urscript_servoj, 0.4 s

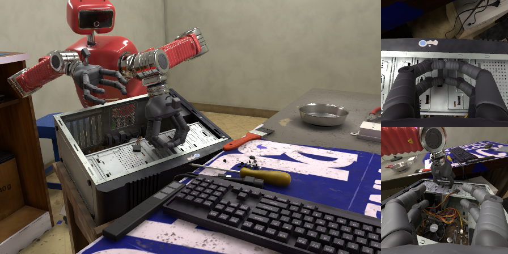R joints 108 -18 -66 67 67 -39 103, 584 411 867, 22 93 -31, 96 -27 -13, 70, tips 18 -43 146, 18 43 147, -18 43 147, -18 -43 147. L joints -20 120 36 72 -82 79 -29, 630 628 732, 11 26 -96, 85 -52 -5, 0, tips 18 7 130, 18 -5 130, -18 -8 131, -18 9 131. Torso joints 99. Camera 1417 1043 1104, -86 -39 -33, -41 91 -2
servoj([1.8764, -0.3140, -1.1505, 1.1734, 1.1718, -0.6881, 1.8019]) # right
rq_move(113) # right
set_thumb([0.018, -0.043, 0.146]) # right
set_index([0.018, 0.043, 0.147]) # right
set_middle([-0.018, 0.043, 0.147]) # right
set_ring([-0.018, -0.043, 0.147]) # right
servoj([-0.3535, 2.0895, 0.6240, 1.2594, -1.4314, 1.3780, -0.5093]) # left
rq_move(255) # left
set_thumb([0.018, 0.007, 0.130]) # left
set_index([0.018, -0.005, 0.130]) # left
set_middle([-0.018, -0.008, 0.131]) # left
set_ring([-0.018, 0.009, 0.131]) # left
set_torso([0.099])

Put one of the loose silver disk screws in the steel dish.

rq_move(112) # right
set_thumb([0.018, -0.044, 0.147]) # right
servoj([-0.3252, 2.1171, 0.6301, 1.2184, -1.4077, 1.4215, -0.5397]) # left
set_thumb([0.018, 0.006, 0.129]) # left
set_index([0.018, -0.003, 0.129]) # left
set_middle([-0.018, -0.004, 0.129]) # left
set_ring([-0.018, 0.005, 0.129]) # left
